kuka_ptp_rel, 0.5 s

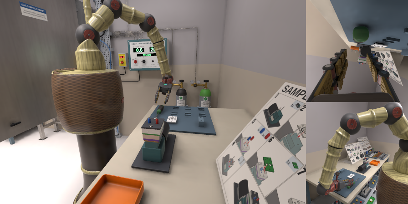R joints -30 44 51 67 -44 82 -25, 442 14 81, -21 -92 -33, 97 -15 -20, 46. Torso joints 412. Camera 426 -908 336, -4 96 -28, 100 3 -3

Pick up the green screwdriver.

PTP_REL {A1 0.77, A2 4.62, A3 0.19, A4 -2.63, A5 -0.96, A6 -1.69, A7 1.43}
